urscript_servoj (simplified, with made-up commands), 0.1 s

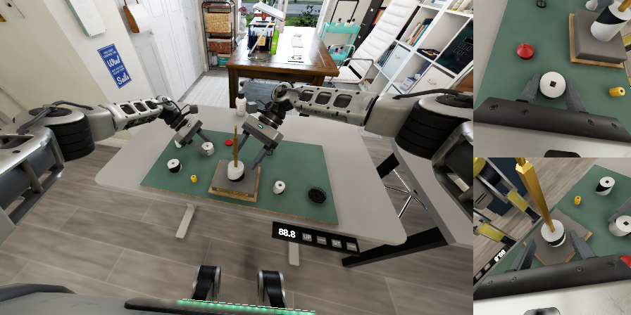R joints 83 19 -98 67 -47 78 -96, 433 4 103, -49 50 -71, 71 70 0, 67. L joints 76 27 -101 42 -38 75 -105, 542 147 29, -18 -68 -71, -97 25 0, 46. Torso joints 333. Base. Head 4 49. Camera 118 5 469, 65 4 -75, 7 -100 0
right: servoj([1.4472, 0.3265, -1.7147, 1.1700, -0.8131, 1.3647, -1.6674])
right: rq_move(100)
left: servoj([1.3204, 0.4705, -1.7709, 0.7253, -0.6614, 1.3066, -1.8378])
left: rq_move(148)
set_torso([0.333])
set_base([0.000, 0.000, 0.0000])
set_head([0.0684, 0.8551])

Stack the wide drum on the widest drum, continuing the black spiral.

right: servoj([1.4895, 0.3318, -1.7144, 1.1477, -0.8338, 1.4623, -1.7315])
left: rq_move(157)
set_head([0.0692, 0.8534])
